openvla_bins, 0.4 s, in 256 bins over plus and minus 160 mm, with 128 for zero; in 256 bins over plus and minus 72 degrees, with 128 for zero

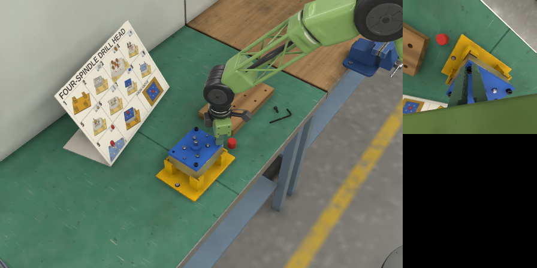R 54 26 1427, 0 66 75, 18 74 -65, 10. Base. Camera 1202, 0 -66 -75

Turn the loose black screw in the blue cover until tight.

128 127 129 128 140 142 62 128 128 128
